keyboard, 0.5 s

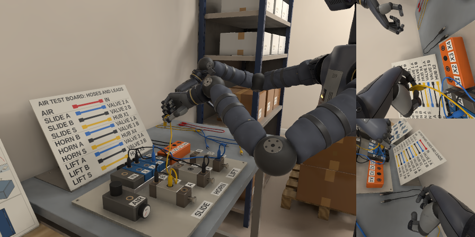R 26 258 1169, -4 100 -4, -95 -5 -32, 14, tips 17 26 106, 17 68 108, 6 43 75, -10 40 66, -22 39 59. L -56 244 897, -77 60 -20, 27 1 -96, 1, tips 17 -34 106, 19 -55 109, 6 -46 63, -11 -43 56, -22 -42 51. Base. Camera 1251, 0 25 97, 100 0 0

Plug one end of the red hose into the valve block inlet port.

R> a3 f12 w35 k3 e20 j3 L> a4 f70 w1 i1 q3 x1
